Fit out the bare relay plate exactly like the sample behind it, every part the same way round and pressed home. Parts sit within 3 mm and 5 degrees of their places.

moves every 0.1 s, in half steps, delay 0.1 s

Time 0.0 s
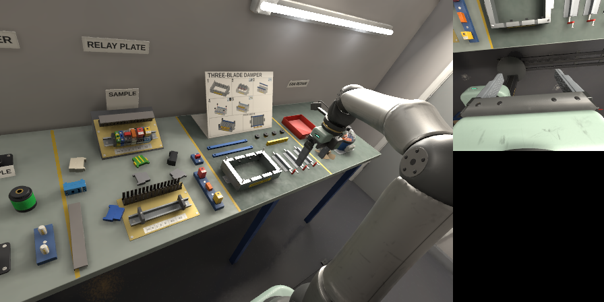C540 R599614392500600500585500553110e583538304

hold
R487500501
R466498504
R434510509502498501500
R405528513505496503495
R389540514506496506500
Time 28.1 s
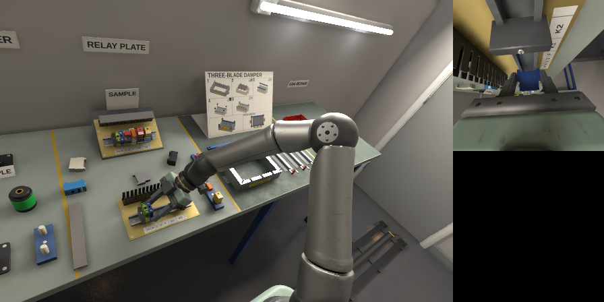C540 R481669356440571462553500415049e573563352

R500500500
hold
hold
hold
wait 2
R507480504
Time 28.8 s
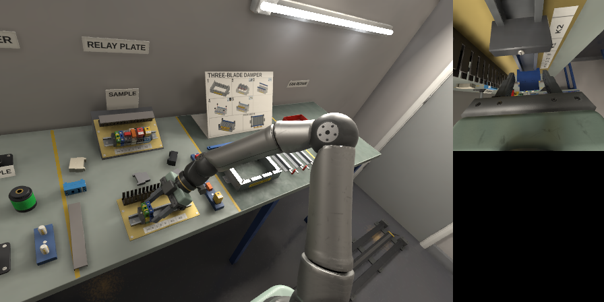C540 R481669356440570462553500415059e574563353

R510462514501500498500
R494454544
R474458579500496500504
R459472597500494500500
R454492604501496498503
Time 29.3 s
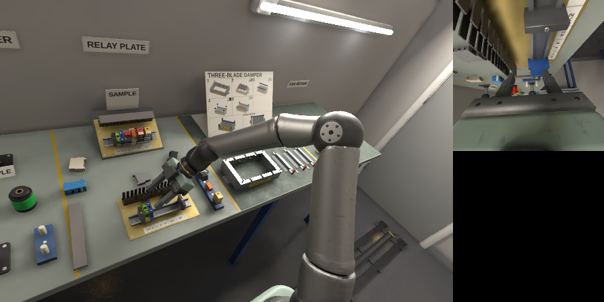C540 R478659369441571461555500416063e570563352

R449508608501496498500e454568554
R452520600501496498500e454578554
R464536568
R475544529
R486534507
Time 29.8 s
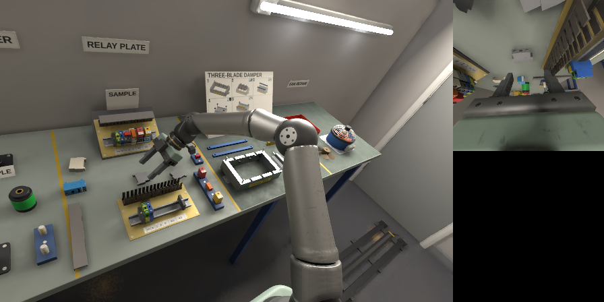C540 R467664392444572459558499419066e559580363

R492520502
R497508498
hold
hold
hold
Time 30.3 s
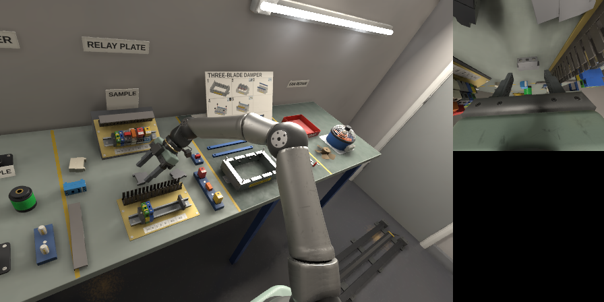C540 R465668393443572460558500418066e558582364

hold
R498512496
R493524493
R492526494
R493520496
R495512497
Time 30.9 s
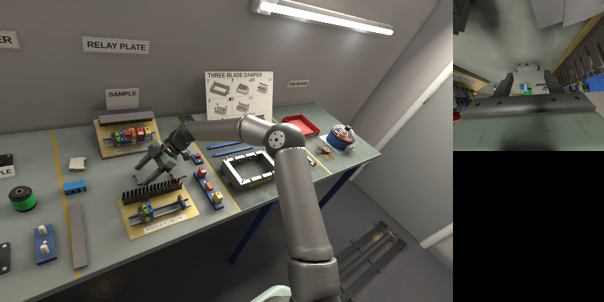C540 R464673391443572460558500418066e557584365

R497506498500498500474
R500502500
hold
hold
hold
hold
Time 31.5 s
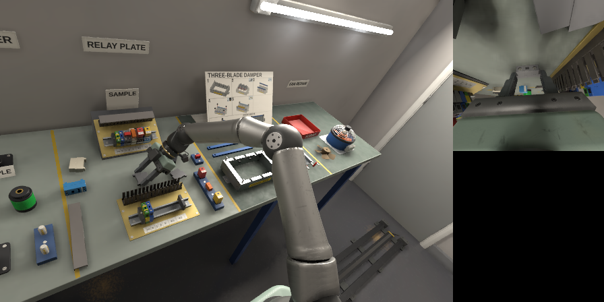C540 R463674391444572460558500419049e556585366

R500478500
R501452498502500501500
R504424493510490507500
R508410488518478512500
R514434483527464521500
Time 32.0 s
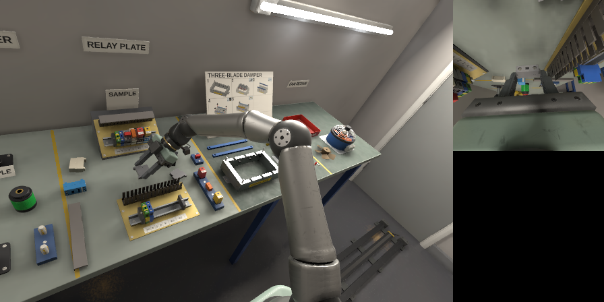C540 R464659390443572461564509424049e559576361

R517468478534454525500
R517486478537452527500
R517490475539452528500e541492504
R518494476539452528500
R518496476539452528500
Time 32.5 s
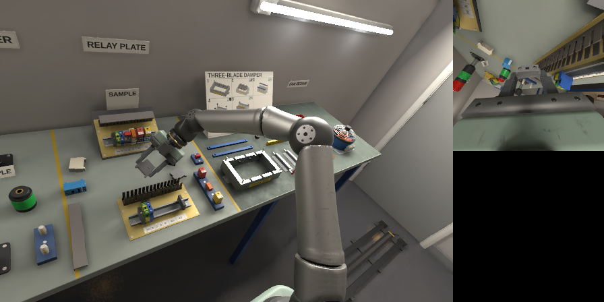C540 R469654383442572461582549469049e570572360

R517496475539450528500
R518496476539450528500
R518498476539452528500
R518500476539452528500
R518500476539452528500
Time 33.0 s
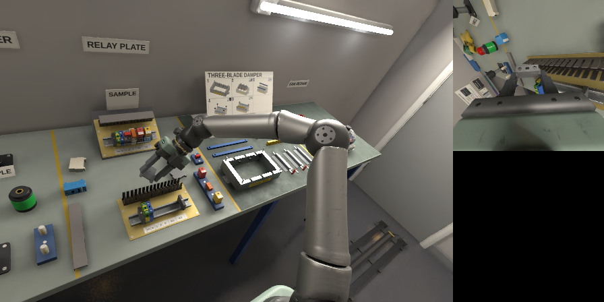C540 R474653376441571461565570529049e580572361

R518500476540452527500
R518500476540454527500e542514509
R518500476539452528500
R518502476539452528500
R517502475541454528500
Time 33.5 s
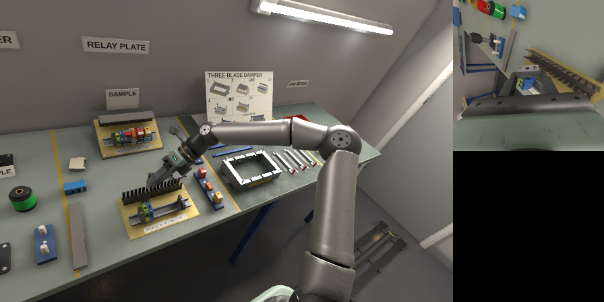C540 R479653370441570461521561576049e592576364

R518502476541454528500
R518502476540452527500
R518506476540452527500
R517508478541454528500
R517514478540454527500
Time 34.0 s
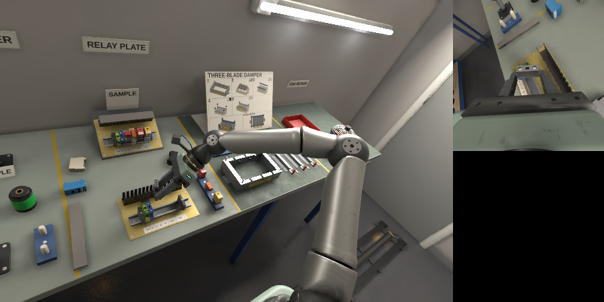C540 R484654363439570462470524592049e602582366

R516524477537456525500
R505540479525470517500
R493550486513486509500
R490542491
R493522496
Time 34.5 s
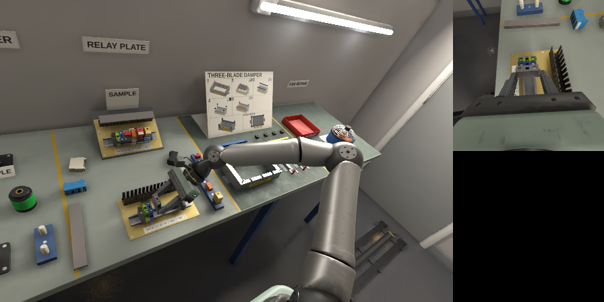C540 R484665358439569462447500585049e604591370

R497508498
hold
hold
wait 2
R497508498
R495514497
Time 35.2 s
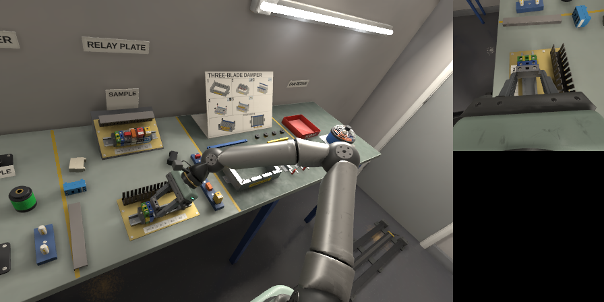C540 R484666358439569462447500585049e603591370

R495516497
R498514496
R497516498501500498500
R497518498502500497500
R497520498503500495500
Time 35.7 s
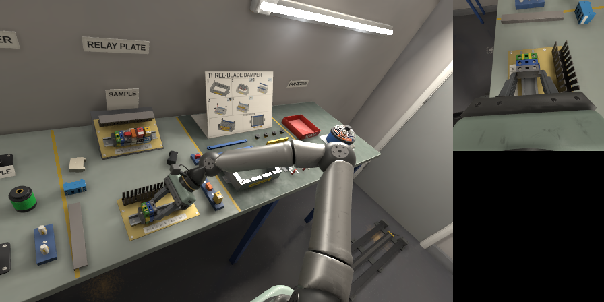C540 R483669357439570462447500585049e601592371

R497526498504500493500
R495526497
hold
hold
R498512499501500498500
R500500500499500502500
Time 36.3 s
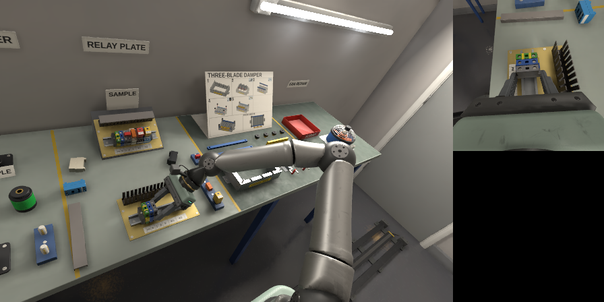C540 R483669357439570462447500585049e601592371

R500496500
hold
hold
R500498500499500502510
R500500500
hold
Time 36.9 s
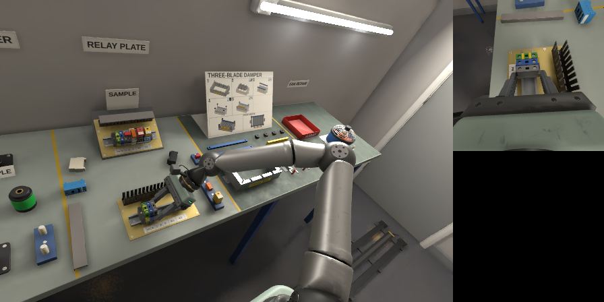C540 R483669357439569462447500585059e602592371

hold
R500500500
hold
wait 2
R507482504
R514462512498502496500
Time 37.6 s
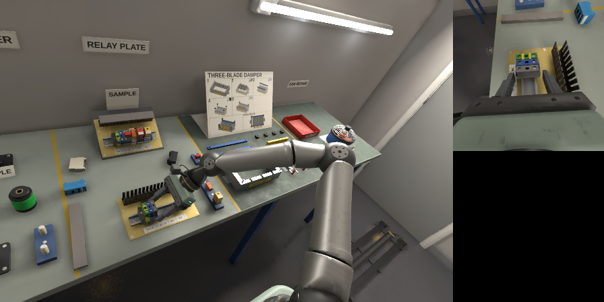C540 R484668358439569462447500585059e603592371

R517446528493510478500
R516442544488518461500
R513458552485524451500e445434470
R513480557484528448503
R510492557487532448500
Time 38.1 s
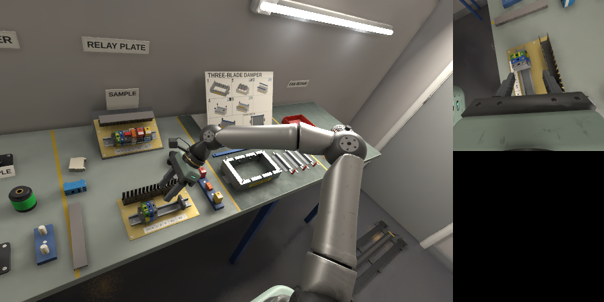C540 R488656370459583462468526591062e592576364

R509496554492532447500
R511498556495534446500
R513502557497534447500
R511502556500534447500
R511506556502536446504
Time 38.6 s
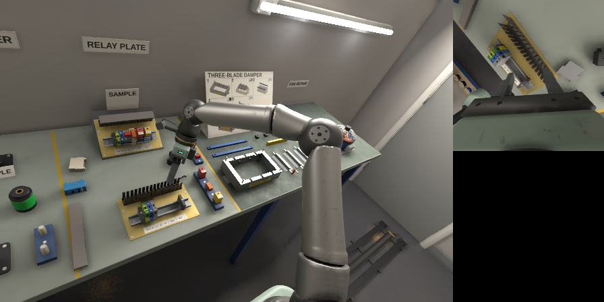C540 R491655386493594465516535592062e569573361

R511508556507536447500
R513512557510536449500
R511526556512534450500
R512540554514532451500
R510550538513524463500
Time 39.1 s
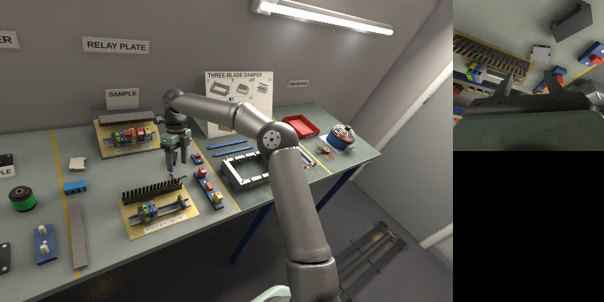C540 R495660401528591470558509581066e546586363

R508552520507514478500e471548512
R507540507504506491500
R504526501
hold
hold
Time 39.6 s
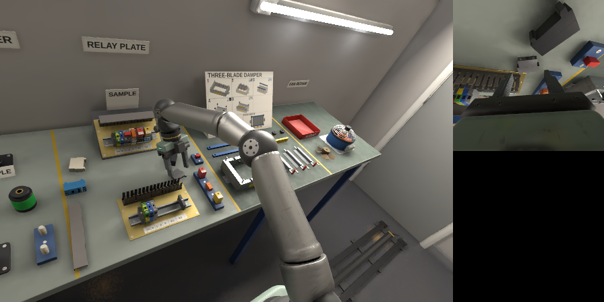C540 R496669403535589471564500577066e543593364

hold
hold
hold
R501512498
R504524498500498500500
R504526498
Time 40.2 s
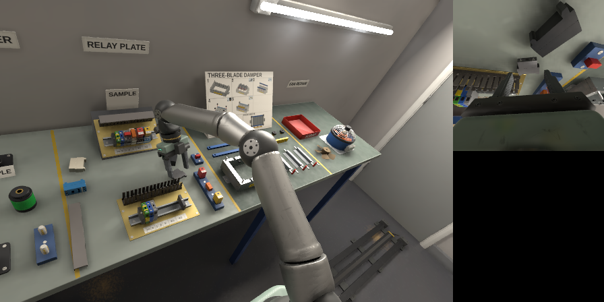C540 R496672403535589471563500577066e543593365

R504520498
R504514498
R501508498500500500474
hold
hold
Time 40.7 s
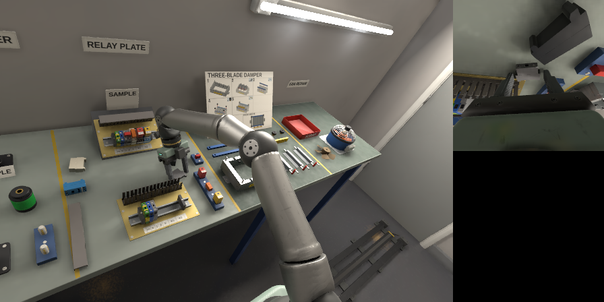C540 R497675402535589472563500577049e543594365

hold
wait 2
R500480500
R501462503500496500500
R505464513501476503500
R510478528501454503500
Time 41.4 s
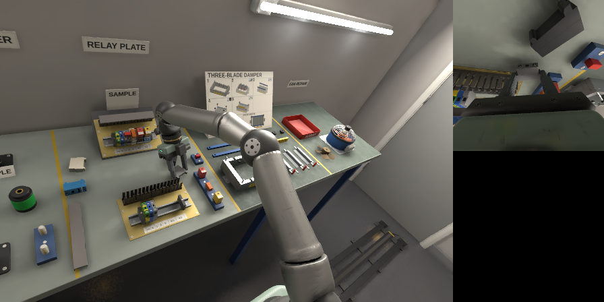C540 R498669404536590475557500582049e543591364

R513490535500444500500
R513502535501444498500
R509520526501458498500
R506532516499476497500e501514506
R503530507499488497500e501518510
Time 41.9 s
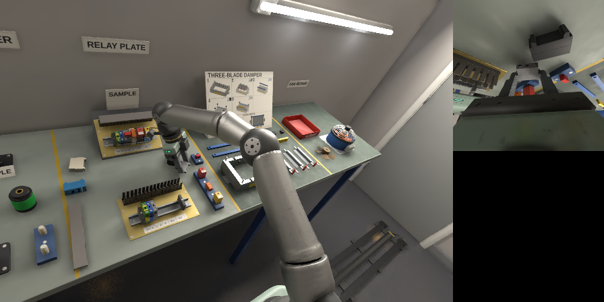C540 R500672411545589492518500598049e542592364

R501522503
R500512500
R500506500
hold
hold
R500500500500500500511
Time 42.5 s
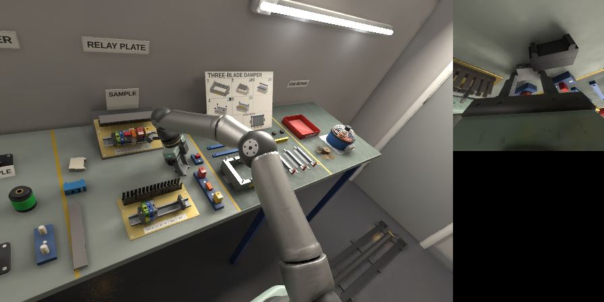C540 R501675412545589493516500599049e542593365

hold
hold
hold
R501498498498500492500
R501496498497500476500
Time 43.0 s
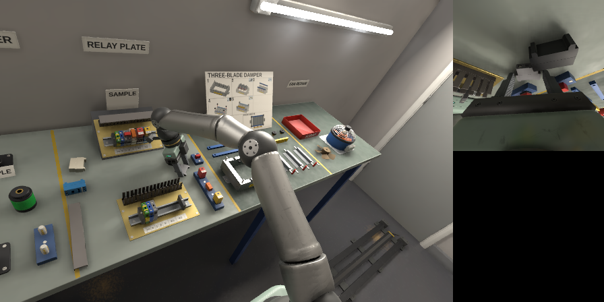C540 R501675412546589492516500599060e541594364

R499496502495500465500
R499498502494500462500
R501500498496500471500
hold
R502500501501500496500
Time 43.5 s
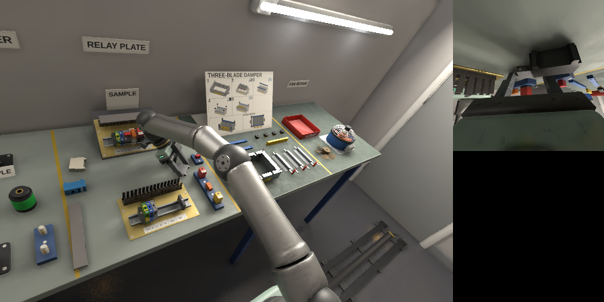C540 R500674411568572489516500599060e528609362

R502500501
hold
hold
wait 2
R499502502500500500480
hold
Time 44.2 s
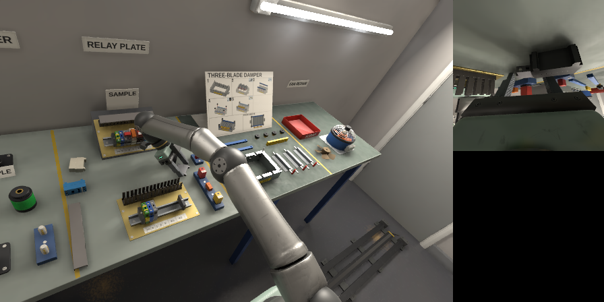C540 R501674412569572489516500599060e527610362

hold
hold
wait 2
R500478500
R499452497499498502500
R497422486495496511500
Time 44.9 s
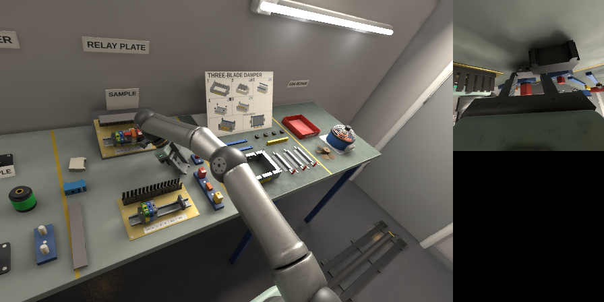C540 R500669412568572489515500599049e528607361

R495406475489496524500
R493428457482492541500
R486466438476486554500
R485486429476482561500e610412502
R483492428476482564500e617428502
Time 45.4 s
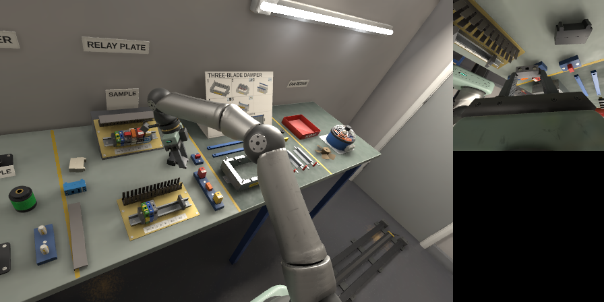C540 R498654398537591481500520598049e549580360

R483496428478482565500e614442495
R483498428483482565500e613454494
R485500429487482566500e613470497
R485502429489480567500
R483504428490480568500
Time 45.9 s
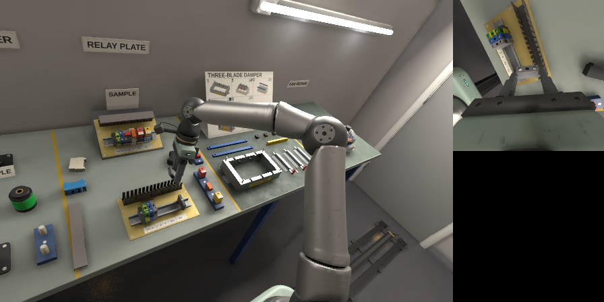C540 R493654378482594469467524591049e580569358

R484506431493482568500
R484516434496484567500
R485528437498486564500
R484540456499492540500
R484548477499498519500
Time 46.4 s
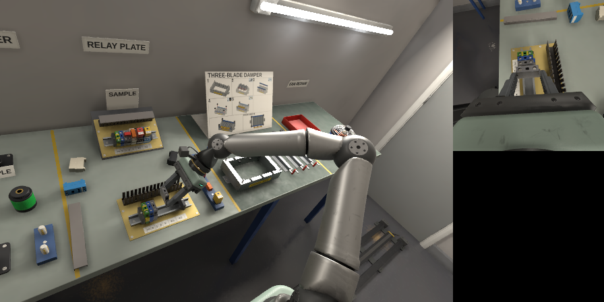C540 R489660362441571462447501585049e605583365

R486540488
R492522494
R495510497
hold
hold
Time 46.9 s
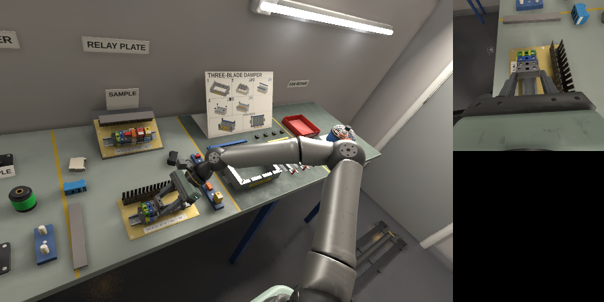C540 R487666360439569462447500585049e604587368

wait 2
R497506498
R495514497
R495516497
R498514496
R499516497501500498500
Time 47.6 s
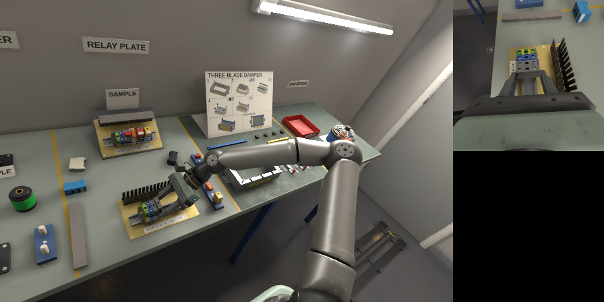C540 R486669359439569462447500585049e602588369

R498518499502500497500
R497522498503500495500
R497526498504500493500
hold
R497526498
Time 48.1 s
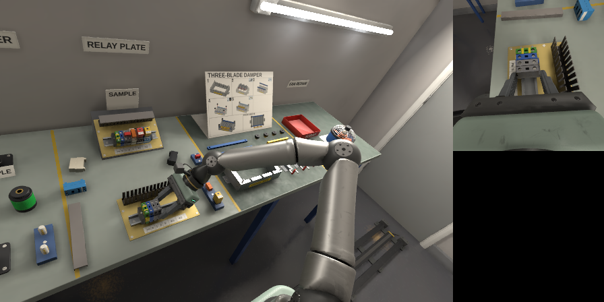C540 R486669359439570462447500585049e601588369

hold
hold
R498512499501500498500
R500500500499500502500
R500496500
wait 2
